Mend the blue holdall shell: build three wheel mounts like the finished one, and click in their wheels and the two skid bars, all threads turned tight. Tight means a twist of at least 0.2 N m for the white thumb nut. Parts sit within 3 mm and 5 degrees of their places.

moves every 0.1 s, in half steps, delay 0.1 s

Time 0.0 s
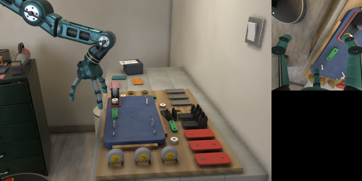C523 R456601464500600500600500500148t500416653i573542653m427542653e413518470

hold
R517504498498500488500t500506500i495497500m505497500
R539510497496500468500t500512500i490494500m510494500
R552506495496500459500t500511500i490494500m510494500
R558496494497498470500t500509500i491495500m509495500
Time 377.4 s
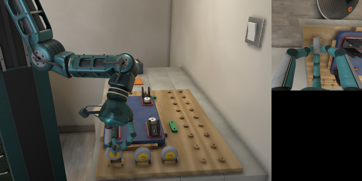C523 R486610396500600500541500591017t500483651i515509651m487507650e430548431

R495428525500428500500t500519489i477485484
R497446536500416500500i477485484
R496470548500410500500t500520489i477484484m511493494
R494488556500408500500i476483483m500500502
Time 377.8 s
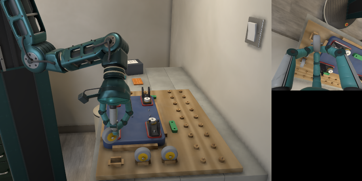C523 R485596402500600500495500600009t500483651i515509651m497502644e421551435

R491494564502408499500t501520489i477482483m498501504
R488492570502410499500t501519489i478482483m500499501
R484490572502418499500t501517490i479482483m503498498
R483492566502428499500t501517490i479482483
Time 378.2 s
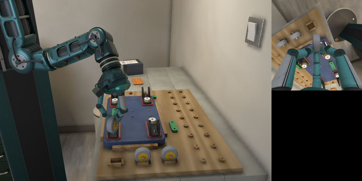C523 R483593414499600500435500576007t500485650i513508651m496502647e409552438

R486496546502450499500t501517490i480482483m502498498
R492502527502472499500t501517490i480482483m502498499
R497502511502488499500t501515492i483482486m498501502
Rt501512493i487484489m492504504
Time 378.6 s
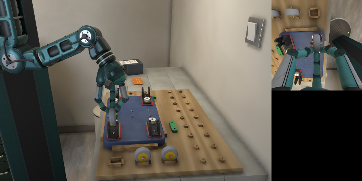C523 R480592425500600500411500546008t500484651i514508651m496502646e401552439

R500500500t501513493i487483489m492504504
Rt501512495i486487491m504498497
Rt501509496i490490493m504498497
Ri490490493
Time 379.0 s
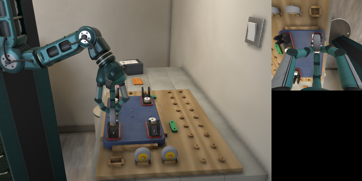C523 R480593425500600500410500544014t500483651i515509651m491505649e401552439

Ri490490494
Ri490490493
R498500501499502498500i489490493
R497502506494508489500i489490493
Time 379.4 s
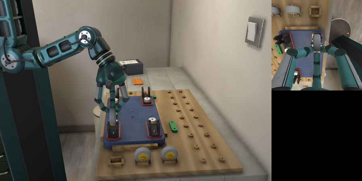C523 R480593425500600500410500544012t500482651i516509651m495503646e401552439

R493502513492512481500i489490493
R494500510493508483500i490490493
Ri490490493
R500500500i490490494
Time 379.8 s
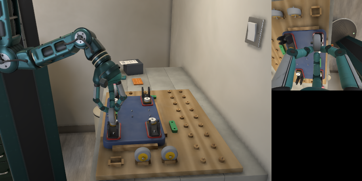C523 R479593427510599496414510549012t500482651i516509651m495503646e394551439

Ri490490494
Ri490490494
Ri489490494
Ri489490494
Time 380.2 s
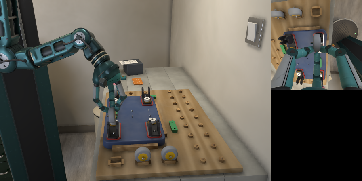C523 R480593427510599496414511549012t500482651i516509651m495503646e394551439

Ri489490494
Ri489490493
Ri489490493
R500500500501500502500i489490493
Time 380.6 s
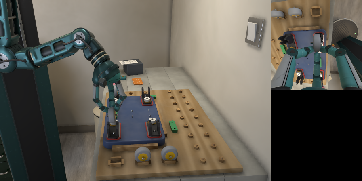C523 R479593427510599496414511549012t500482651i516509651m495503646e394551439

R502498504506498511500i490490494
R505496504508496519500i490490494
R505496504505496513500t501511495i488489493
R502498504503498505500t500510496i490490494
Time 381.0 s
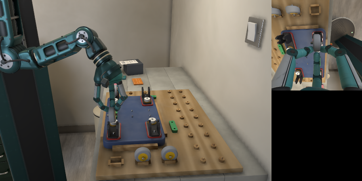C523 R480593427504600499413504548012t500482651i516509651m495503646e398552439

R498500501i490490494
Ri490490493
Ri490490494
Rt500510495i490490494
